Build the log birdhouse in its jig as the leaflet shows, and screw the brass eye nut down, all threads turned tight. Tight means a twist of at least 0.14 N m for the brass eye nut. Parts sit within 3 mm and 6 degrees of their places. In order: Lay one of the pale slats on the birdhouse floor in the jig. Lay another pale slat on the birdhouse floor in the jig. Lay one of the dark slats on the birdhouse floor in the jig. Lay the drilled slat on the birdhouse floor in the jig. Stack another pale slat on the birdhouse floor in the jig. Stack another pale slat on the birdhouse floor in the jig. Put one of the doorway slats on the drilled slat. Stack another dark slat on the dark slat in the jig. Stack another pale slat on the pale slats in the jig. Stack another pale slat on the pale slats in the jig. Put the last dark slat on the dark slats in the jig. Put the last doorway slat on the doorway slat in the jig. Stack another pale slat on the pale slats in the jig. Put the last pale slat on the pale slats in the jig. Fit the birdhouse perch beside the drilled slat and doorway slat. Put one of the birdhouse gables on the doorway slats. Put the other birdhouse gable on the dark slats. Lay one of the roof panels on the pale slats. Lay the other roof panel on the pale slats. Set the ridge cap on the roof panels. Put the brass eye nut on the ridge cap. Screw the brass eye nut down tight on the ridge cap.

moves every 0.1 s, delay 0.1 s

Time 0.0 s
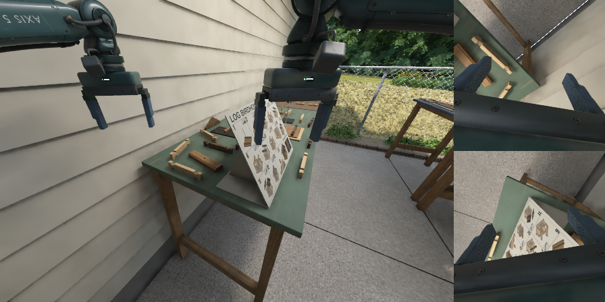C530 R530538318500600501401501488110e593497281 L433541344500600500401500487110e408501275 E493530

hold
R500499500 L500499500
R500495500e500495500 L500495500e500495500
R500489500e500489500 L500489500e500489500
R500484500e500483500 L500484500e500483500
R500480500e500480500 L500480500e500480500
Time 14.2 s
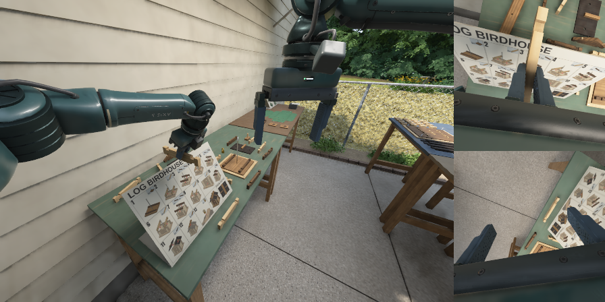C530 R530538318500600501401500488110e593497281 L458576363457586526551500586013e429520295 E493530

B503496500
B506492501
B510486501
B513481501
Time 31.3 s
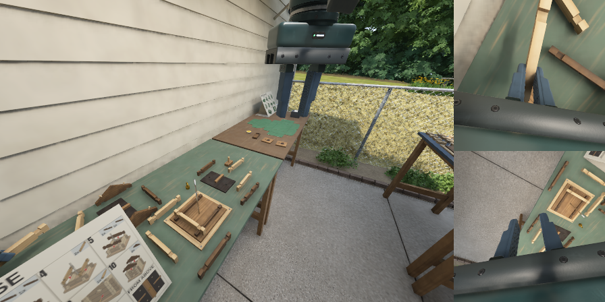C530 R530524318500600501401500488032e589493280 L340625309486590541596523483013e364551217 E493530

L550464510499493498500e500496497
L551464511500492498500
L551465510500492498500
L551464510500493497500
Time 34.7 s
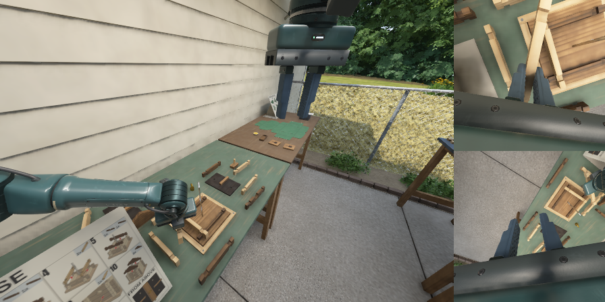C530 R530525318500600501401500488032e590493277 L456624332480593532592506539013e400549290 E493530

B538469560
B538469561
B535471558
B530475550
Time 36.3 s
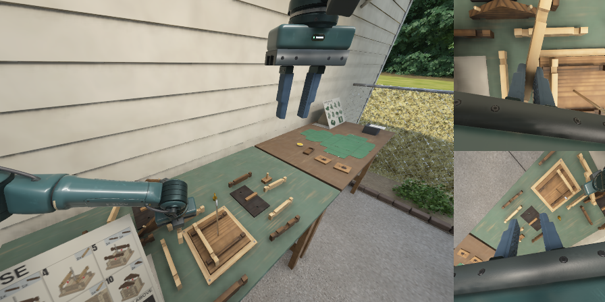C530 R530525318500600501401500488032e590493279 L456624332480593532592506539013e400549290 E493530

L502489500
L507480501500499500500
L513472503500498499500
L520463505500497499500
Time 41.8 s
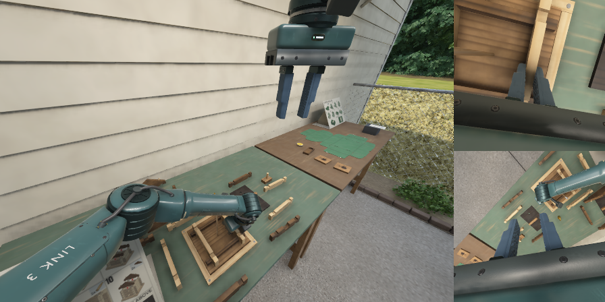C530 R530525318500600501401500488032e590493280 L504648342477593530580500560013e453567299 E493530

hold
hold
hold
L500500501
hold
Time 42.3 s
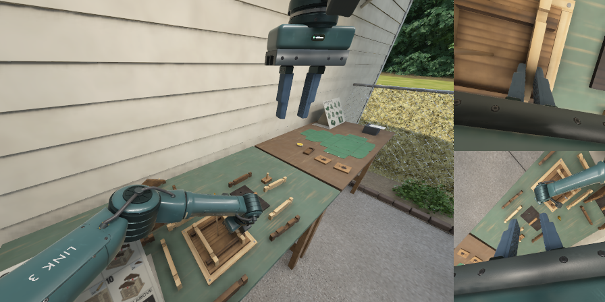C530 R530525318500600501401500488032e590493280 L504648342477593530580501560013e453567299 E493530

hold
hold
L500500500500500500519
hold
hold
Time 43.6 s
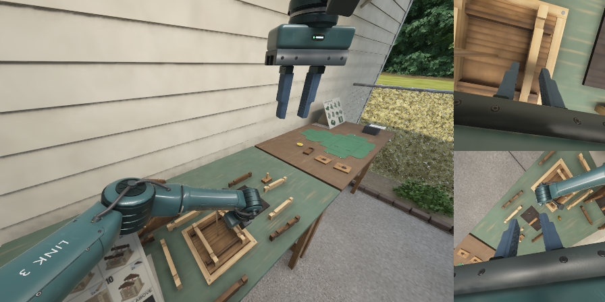C530 R530525318500600501401500488032e590493280 L504640342477593530580500560032e450562300 E493530

L500495500
hold
hold
hold
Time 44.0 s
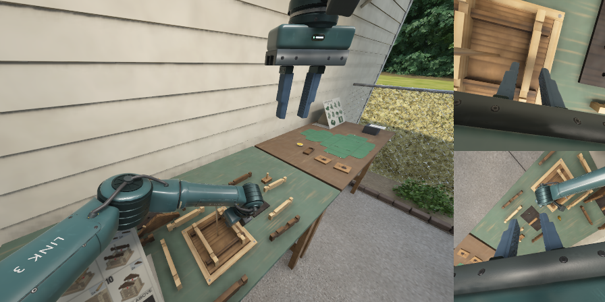C530 R530525318500600501401500488032e590493280 L504637342477593530580501560032e450561300 E493530

Le504494501
Le505485501
Le507480501
L501500500e507483500
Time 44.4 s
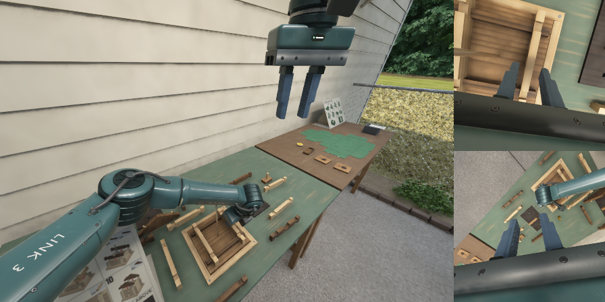C530 R530525318500600501401500488032e590493280 L504638342477593530580501560032e451558300 E493530

hold
L500500500
hold
hold
L500493500
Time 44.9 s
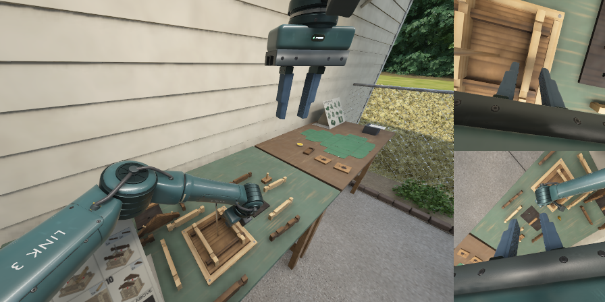C530 R530525318500600501401500488032e590493280 L504638342477593530580501560032e453554301 E493530

L499483500
L496468500
L495455499
L494444499
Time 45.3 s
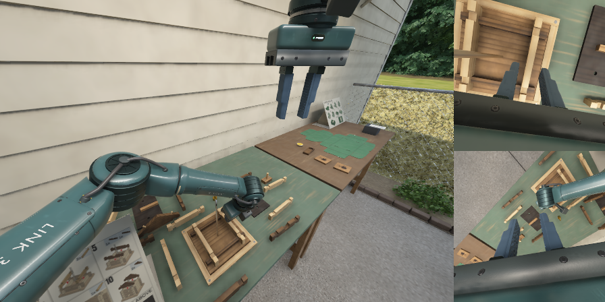C530 R530525318500600501401500488032e590493279 L503628342477593530580500560032e451549301 E493530

L494439499
L491439499
L486443499
L474455498
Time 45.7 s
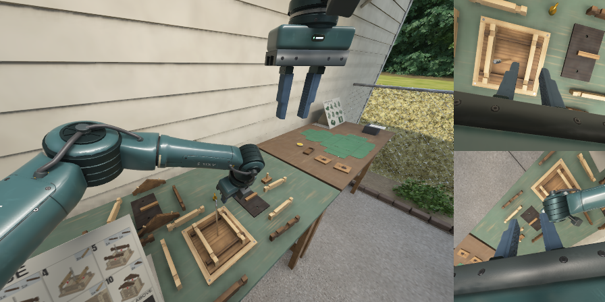C530 R530525318500600501401500488032e590493280 L499603342477593530580500560032e444535300 E493530

R499501500 L463469497
R498506499499502500500 L450485495e453484490
R496514496498504500500 L442497495
R493527492496508500500 L439504495500501500500
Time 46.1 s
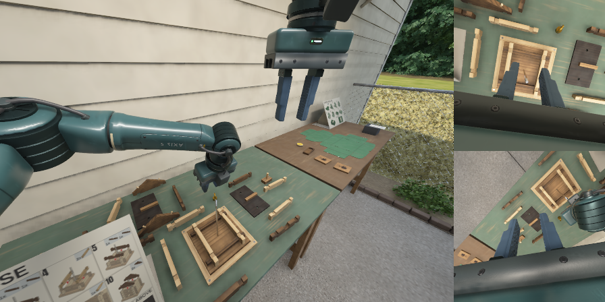C530 R529527318500600500401500490032e590493280 L482592340477593530580501560032e429525297 E493530

R489539489495511500500 L440505495500503500500
R486550486493514500500e500507507 L444505495499510500500
R484557484492517500500e498507509 L450504496499518500500
R484559483491518501500e497509512 L457504497499527500500
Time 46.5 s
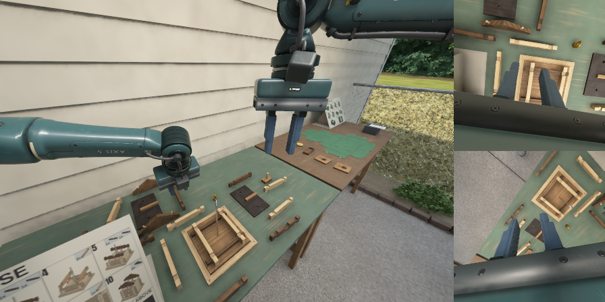C530 R523548312499600490401500511032e590496283 L455593338482593532588500548032e400526285 E493530

R483559483491517502500e497511515 L462504497499534500500
R483559484492517502500e495513517 L464504497498537501500
R483559484492517502500e493514518 L464504496498538501500
R483558484492517503500e492515519 L465505496498538501500
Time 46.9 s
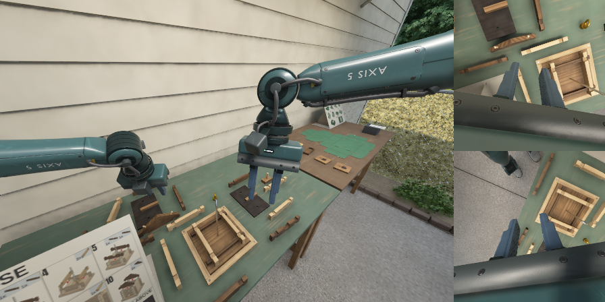C530 R516573305493597479406501535032e588502290 L439595336500594535600500498032e382531270 E493530

R482558484493517504500e491517520 L465506495498539501500
R482558484493517505500e489521521 L465509495498539501500
R482558485493517505500e492531524 L464513495499538501500
R482558485494517505500e494539525 L464518495499538501500
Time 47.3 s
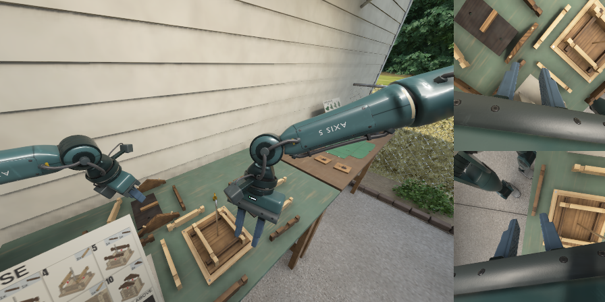C530 R508598298481594471418501557032e583511300 L425599334518594528584500445032e372538258 E493530

R481558485494517506500e495545524 L464521494499539501500
R482558485494517506500e496549521 L463523493499539502500
R483556487495516506500e499554517 L462523493499539502500
R485549489496514505500e500552512 L463524493499539502500
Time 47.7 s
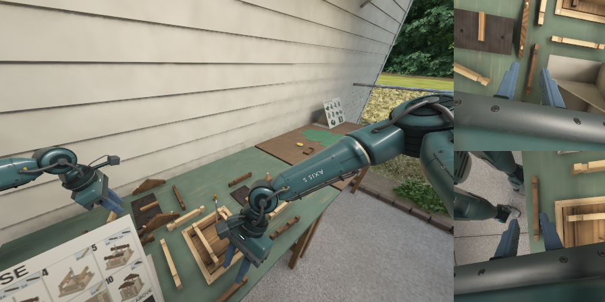C530 R502620293468590470432501574032e581526307 L411607332527595515548500413032e370542254 E493530

R489540492497511504500e500544507 L463524494500539502500
R493526496499506503500e503532502 L462524494500539502500
R497515499500503501500e503520500 L461524493500538502500
R499506500e501508500 L461524493500538502500
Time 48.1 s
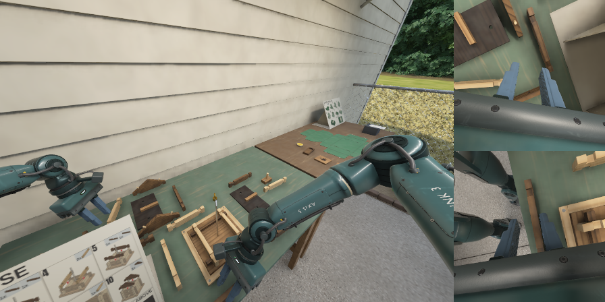C530 R497635290459587471443500582032e581545311 L395617329529596498494500400032e371546257 E493530

R500501500 L461523494501539502500
L461524493500539502500
L461523494501537502500
L467523496501532501500
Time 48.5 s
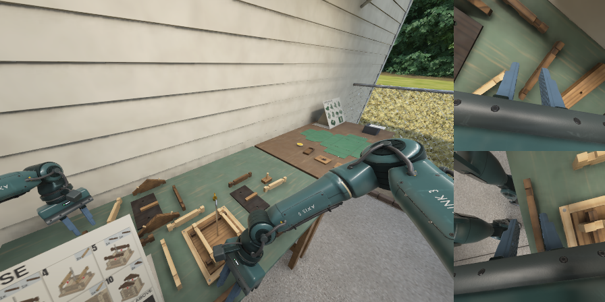C530 R497636290459587472443500582032e582547311 L376628326521596483437500422032e375553265 E493530

L474521497501525501500
L484516498500516501500
L492511499500508501500
hold
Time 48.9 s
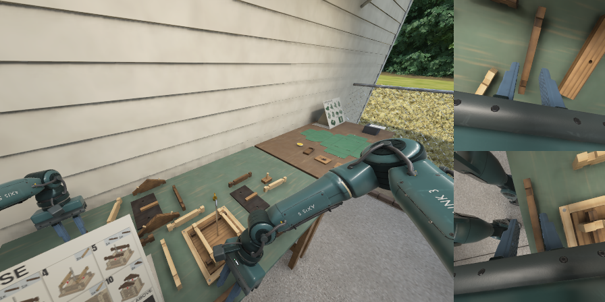C530 R497636290459587472443500582032e582547311 L368636325515596479420500441032e379557269 E493530

hold
hold
hold
R500504501
R499509502
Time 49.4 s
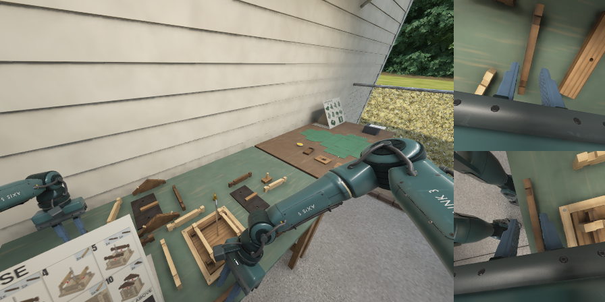C530 R497636290459587472443500582032e582547311 L368636325515597479419499441032e379557269 E493530

R499517503
R498523504
R499526502500500501500e496522500
R499524501e500524498
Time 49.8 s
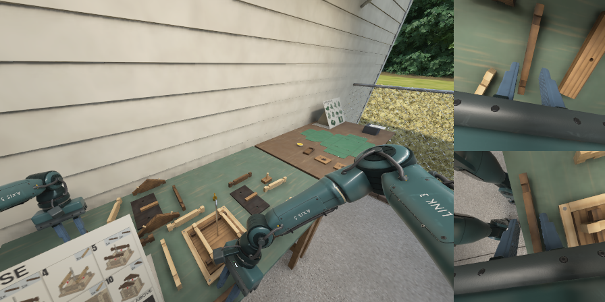C530 R497644291459587471443500582032e580554311 L368636325515597479419500441032e379557269 E493530

R500518500e502520497
R500511500
R500505500
L499501500
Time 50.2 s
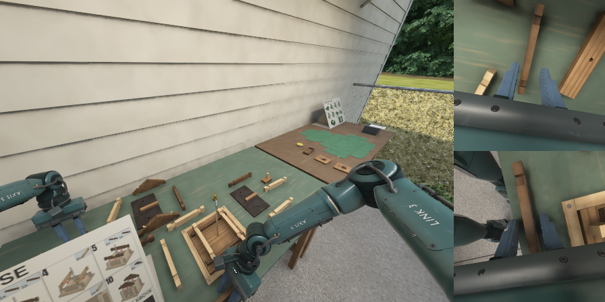C530 R497650291459586471443500582032e580560311 L368636325515597479419499441032e379557269 E493530

hold
R500500500 L500500500
R500500500500500500468
hold
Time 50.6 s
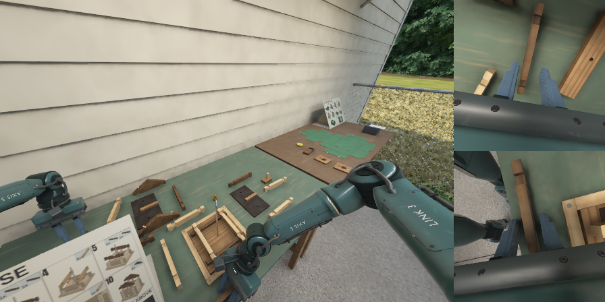C530 R497651291459587472443500582032e580560311 L368636325515597479419500441032e379557269 E493530

R500500500
hold
hold
hold
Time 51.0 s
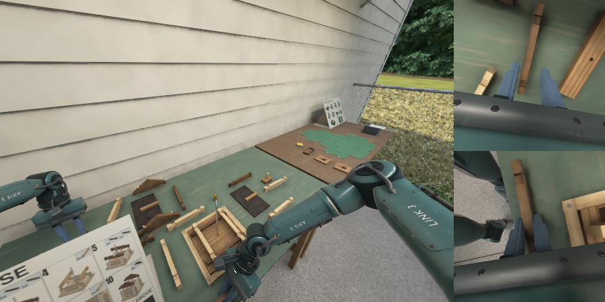C530 R497651291459587472443500582013e580560311 L368636325515597479419500441032e379557269 E493530

hold
R500496500
R501491502
R504481507
R508473514
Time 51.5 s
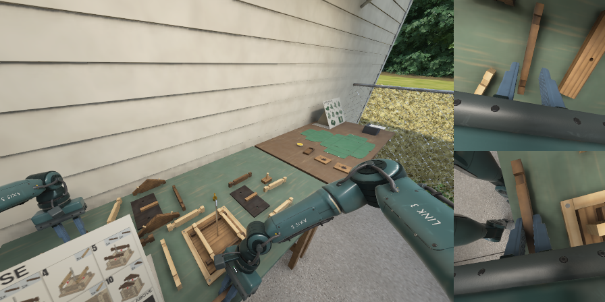C530 R497648292459587471443500582013e581559310 L368636325515597479419500441032e379557269 E493530

R514465524
R518461533
R519458539500499500500
R517457540
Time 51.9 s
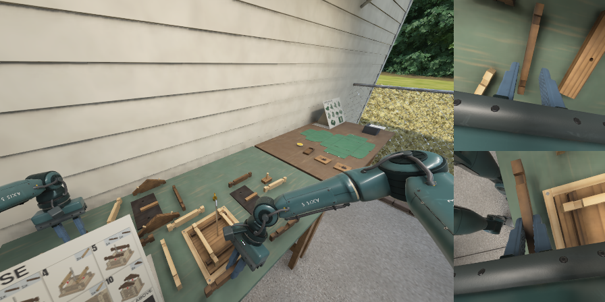C530 R504631305459587472443500582013e592550306 L368636325515597479419500441032e379557269 E493530

R513455541e510480494
R508454541500499500500
R500453540
R493453538
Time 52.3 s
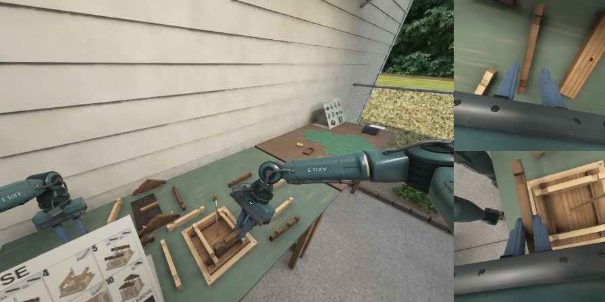C530 R508614320459586471442500581013e595544305 L368636325515597479419500441032e379557269 E493530

R484453536500499499500
R476457534
R469470531500499500500e461489514
R465487529e457497514
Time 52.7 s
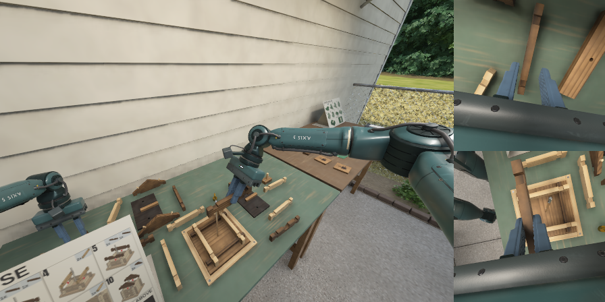C530 R499593336460587470440500580013e581537310 L368636325515597479419500441032e379557269 E493530

R467512524e459510513
R471533518e462520512
R479551512501500500500
R485559508
